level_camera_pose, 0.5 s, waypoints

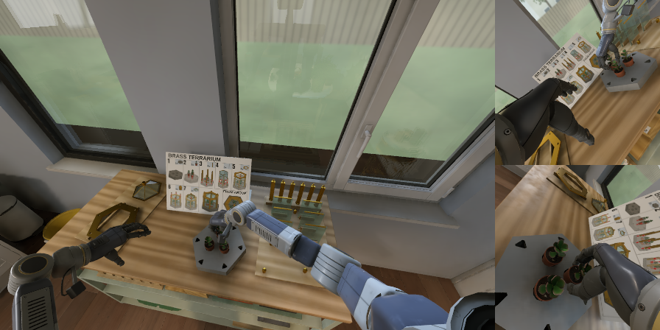R -116 740 409, 0 100 -1, -87 1 49, 36, tips 15 20 124, 23 70 125, 6 71 125, -10 43 56, -22 41 51. L -389 628 294, 19 94 28, -54 34 -77, 96, tips 15 12 123, 21 -106 124, 4 -106 125, -13 -107 122, -28 -104 102. Base. Camera 802, 0 65 76, 100 0 0
R471685352500600499413501549036t500500500i500500500m500500500r500500500l500500500 L403657324519594528446534423096t500500500i500500500m500500500r500500500l500500500 B500500500

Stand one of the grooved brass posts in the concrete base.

R474668353500600500414500551051t500493500i500509500m500509500r500498507l500498505 L403657323519594528446534423096
